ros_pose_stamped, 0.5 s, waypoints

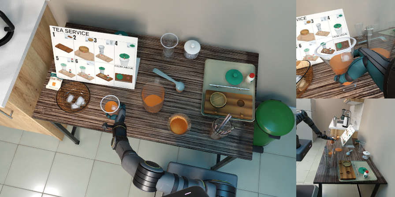R 381 502 74, 42 73 -54, 87 -49 0, 63, tips 13 5 104, 17 83 106, 4 77 105. Base. Camera -22 225 1363, 36 8 -93, 20 -98 -1
pose: {position: {x: 0.3810, y: 0.5017, z: 0.0735}, orientation: {x: -0.758, y: -0.443, z: -0.414, w: 0.240}}
gripper: {position: 0.0627}
thumb: {thumb_x: 0.0128, thumb_y: 0.0047, thumb_z: 0.1044}
index: {index_x: 0.0175, index_y: 0.0831, index_z: 0.1061}
middle: {middle_x: 0.0038, middle_y: 0.0769, middle_z: 0.1049}
base: {forward: 0.0000, left: 0.0000, turn_left: 0.000}

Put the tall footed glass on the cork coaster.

gripper: {position: 0.0570}
thumb: {thumb_x: 0.0128, thumb_y: 0.0090, thumb_z: 0.1044}
index: {index_x: 0.0175, index_y: 0.0856, index_z: 0.1052}
middle: {middle_x: 0.0039, middle_y: 0.0698, middle_z: 0.1049}
